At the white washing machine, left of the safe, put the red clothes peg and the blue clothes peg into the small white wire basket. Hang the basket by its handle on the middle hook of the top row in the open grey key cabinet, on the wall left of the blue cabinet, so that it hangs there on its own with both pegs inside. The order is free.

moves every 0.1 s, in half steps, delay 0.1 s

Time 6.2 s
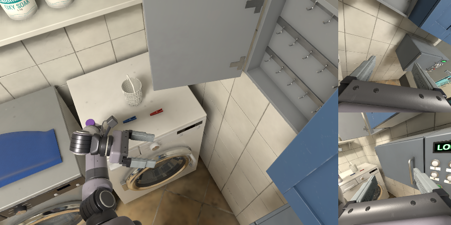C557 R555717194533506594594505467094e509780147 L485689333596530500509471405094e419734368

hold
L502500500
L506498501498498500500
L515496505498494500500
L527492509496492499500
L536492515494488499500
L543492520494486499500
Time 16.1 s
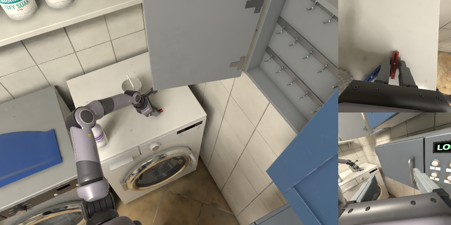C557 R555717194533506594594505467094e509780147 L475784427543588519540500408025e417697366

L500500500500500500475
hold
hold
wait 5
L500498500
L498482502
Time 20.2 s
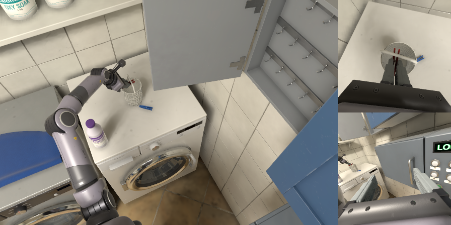C557 R555717194533506594594505467094e509780147 L442753448534584543558517420010e406686357

L507526505495500505500
L504518503492498509500
L502516500492498511500
L502516500494498511500
L502518500492498511500
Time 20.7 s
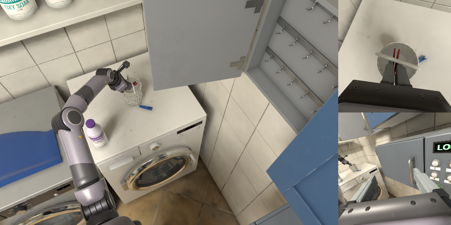C557 R555717194533506594594505467094e509780147 L443758449529587539558517420010e410688360

L502518500492498511500
L502522500494498509500
L504524503495498507510
L502516502
L500506500500500502500
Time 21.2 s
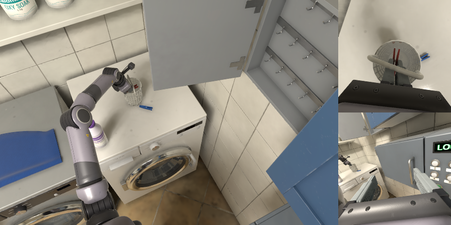C557 R555717194533506594594505467094e509780147 L444764449519592534558517420010e417691364

hold
hold
hold
hold
L498484500503502494500
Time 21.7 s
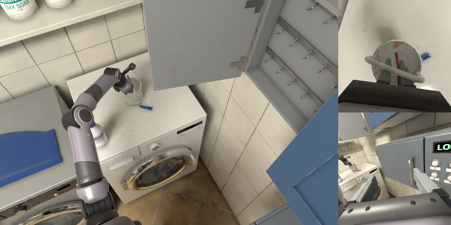C557 R555717194533506594594505467094e509780147 L443764449519592534558518420020e417691364

L496468497508504487500
L492458497511504484500
L489454494513504482500
L482452489514504480500
L475450479514504480504
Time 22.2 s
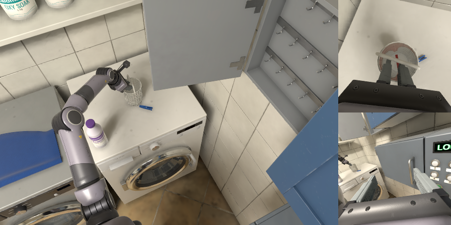C557 R555717194533506594594505467094e510780147 L442755448532585541557517420020e405687357

L477460459506502487500
L487478439499500494511e473452448
L521506429496498499500e497448461
L554528427494498501508
L571540425491498503500
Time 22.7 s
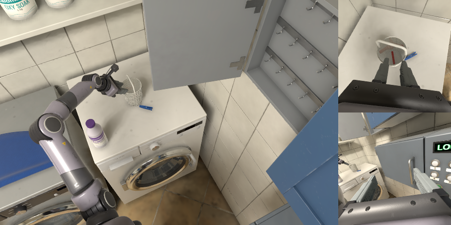C557 R555717194533506594594505467094e509780147 L442749434539581543558515420039e400676346

L572542430489498502517
L575550445490498500500
L577556469488496500518
L568564504488496500500
L555566534490498500500
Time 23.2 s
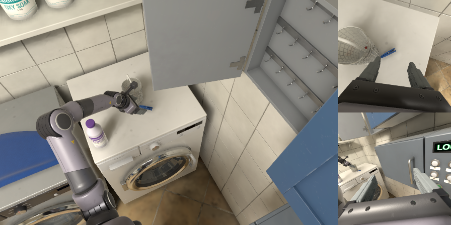C557 R555717194533506594594505467094e509780147 L462762420537585537561508421074e414673351

L532562547
L513554543498500500500
L502540535
L499530526500500498503
L499516516
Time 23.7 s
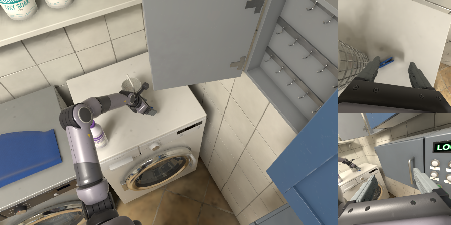C557 R555717194533506594594505467094e509780147 L467777430536587534561505421074e418686362

hold
hold
hold
hold
hold
L500512502
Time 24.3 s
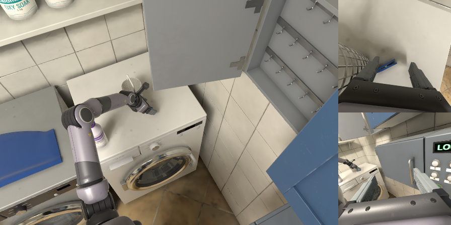C557 R555717194533506594594505467094e509780147 L467778432537587534561505421077e418687362

L499524506
L499526506502500502500
L498518500
L492508486500500500500
L488502477500500500460
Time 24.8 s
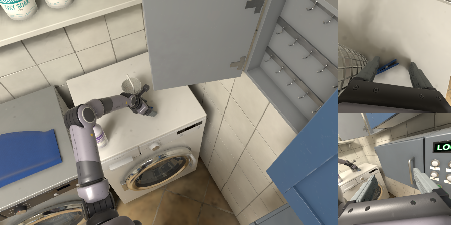C557 R555717194533506594594505467094e509780147 L466783431536587534561506421077e418690364

L491500482500500500460
L495502493500500500460
hold
L500502500498500500466
hold
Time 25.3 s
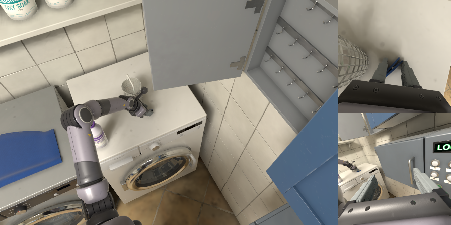C557 R555717194533506594594505467094e509780147 L465784429536587534561506421037e417688363

L500500500
hold
hold
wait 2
L496500497500504500500
L491500494500510502500
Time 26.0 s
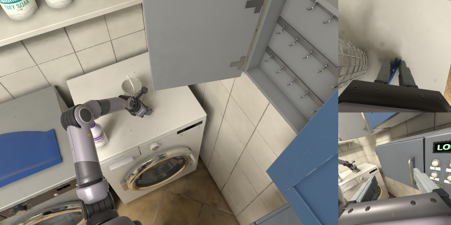C557 R555717194533506594594505467094e509780147 L465783429537587534560505420026e416689363

L487500494499514504500
L485502493499516504500
L487502494500514502500
L491500494500510502500
L494500497
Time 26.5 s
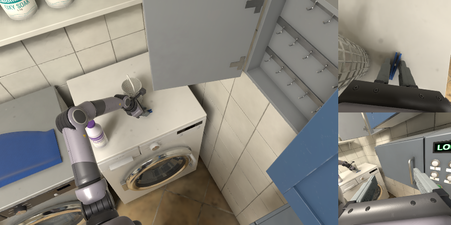C557 R555717194533506594594505467094e509780147 L462784427539588528550506413026e412691362

L498500500500502500500
hold
L500500500498500500475
hold
hold
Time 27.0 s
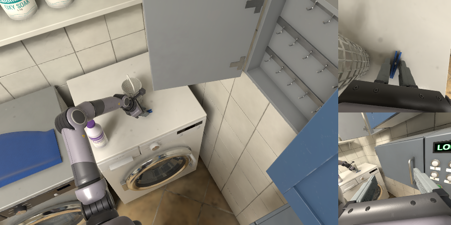C557 R555717194533506594594505467094e509780147 L461784427539588527549505413024e411691362

hold
hold
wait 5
L500498500
L499482496
L494460491502500500500
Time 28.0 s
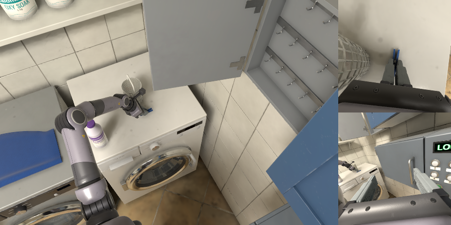C557 R555717194533506594594505467094e509780147 L461783427539588527549505413010e411691362

L478438486504498501500
L462426483504496501500
L450420485504496501500
L443420488506496501500
L440420495506494501500
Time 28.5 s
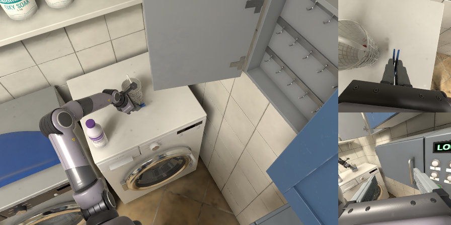C557 R555717194533506594594505467094e509780147 L453765423538587532551509415010e406678352

L438422507506494501500
L440426530508494501500
L444436549508494501500e495498493
L454452561506494501500
L463464567506496501500
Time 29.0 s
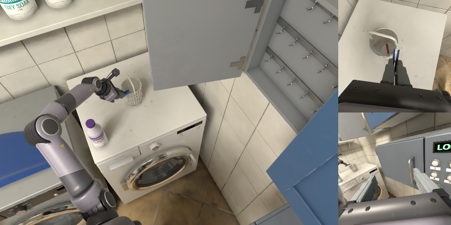C557 R555717194533506594594505467094e509780147 L437745430535585539556515418010e400672343

L476476555504496501500
L485486538504498501500
L494492521
hold
L500500500
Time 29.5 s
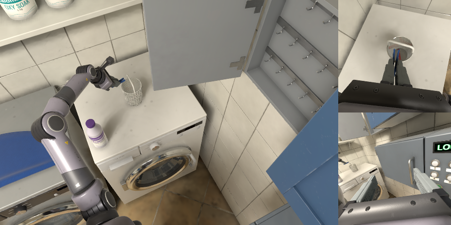C557 R555717194533506594594505467094e510780146 L432741441534584542557518420010e401677348

hold
L500504500
L506518503495498505500
L515534509492496509500
L523542516
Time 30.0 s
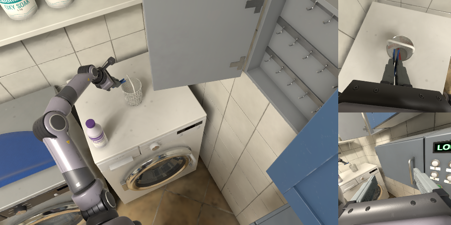C557 R555717194533506594594505467094e510780146 L433744442530586540558517420010e404678350

L529536520500498500500
L527524519505500493500
L521514516508502489500
L516508511508502489500
L514506511508502491500
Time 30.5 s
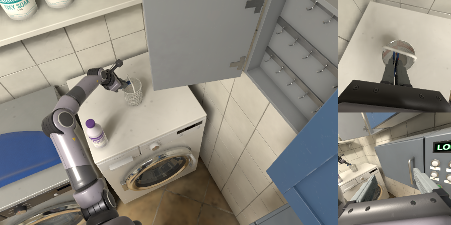C557 R555717194533506594594505467094e510780146 L439751446534584543558517421010e406682354

L514506511508502491500
L513508508506502491500
L513514508
L511520508500500502500
L507522505495498507500
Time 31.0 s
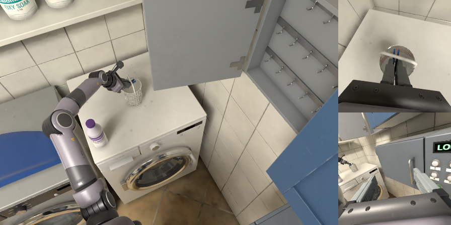C557 R555717194533506594594505467094e510780146 L443754449539580546558517421010e404687357

L504518503492498509500
L502516500492498511500
L502516500492498511500
L502514500492498511500
L502516500492498511500
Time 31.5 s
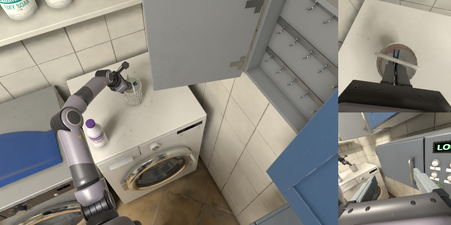C557 R555717194533506594594505467094e510780146 L444759449530586541558517421010e410688360

L502518500494498509500
L502520500494498509500
L500520500494498509500
L500518500494498509510
L500512500
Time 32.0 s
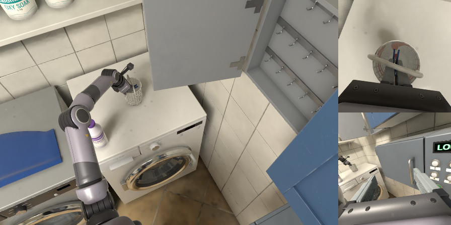C557 R555717194533506594594505467094e510780146 L444763449522590536558518421010e415689362

hold
hold
hold
hold
hold
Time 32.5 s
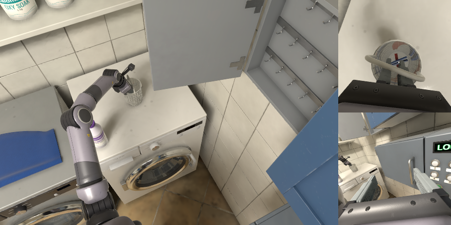C557 R555717194533506594594505467094e510780146 L444764449521591536558518421020e416689363

hold
hold
L498480500503502494500
L496462499508504487500
L491450494511504482500
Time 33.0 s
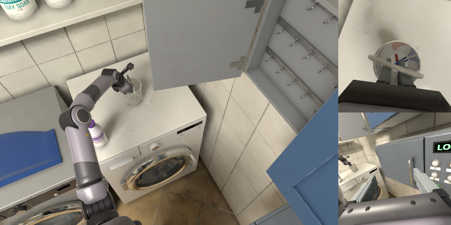C557 R555717194533506594594505467094e510780146 L443760449526589538558517420020e413688361

L486448489511504482500
L475442483513504484500
L467438478511502486503
L471442479506490489500
L484452485499476494507
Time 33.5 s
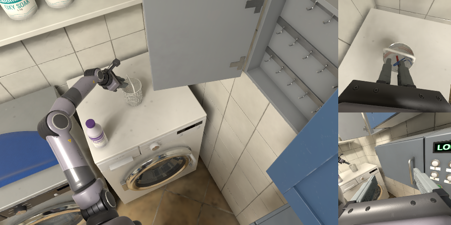C557 R555717194533506594594505467094e510780146 L438745445538580547561517422020e401681351

L499464496497468495500e530448479
L508476503497464495503
L513484506499464496500
L513486504499464496503
L513486504497464493500
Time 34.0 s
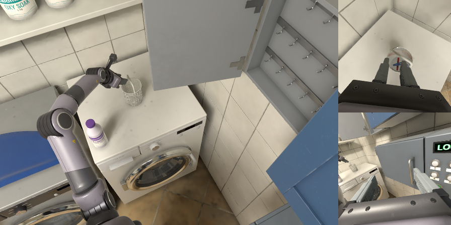C557 R555717194533506594594505467094e509780147 L439738445524579556583513446034e412669347

L513490504497464493500
L511494504499462496500
L511498504499462496503
L512500502497464495500
L509502504497464495500
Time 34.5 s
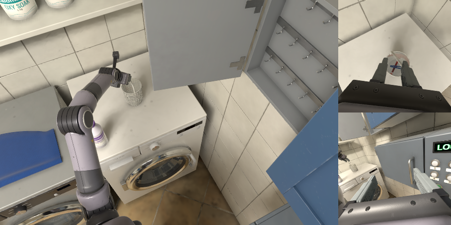C557 R555717194533506594594505467094e509780147 L441736446509579560597508475037e427663346

L509502504497464493500e558498503
L510502502499464494500e536504504
L510502502499462496500e523506506
L510502502497462495503e521510508
L512502502497462493500e523510510
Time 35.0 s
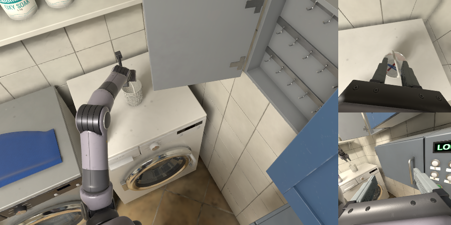C557 R555717194533506594594505467094e509780147 L444736447491580559599504509037e440663347

L510504500497462493500e525514511
L510508502499464496500e528516513
L509514504499466496500e528522515
L502530511499478496500e510526524
L493546517498488498500e491532529
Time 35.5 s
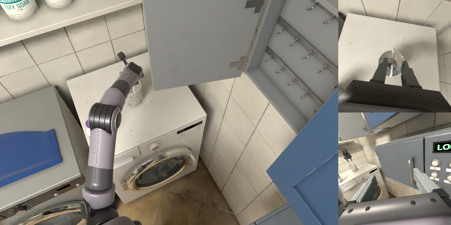C557 R555717194533506594594505467094e510780147 L446740448476582552591500542037e447669352

L491546517e483528527
L494536513e482522521
L499518508e490512510
hold
hold
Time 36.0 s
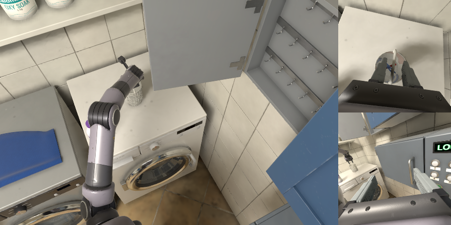C557 R555717194533506594594505467094e509780147 L444747451475582551590500544040e444674357

hold
L494500497
L491500496500498500461e490496498
Le490498498
hold
hold
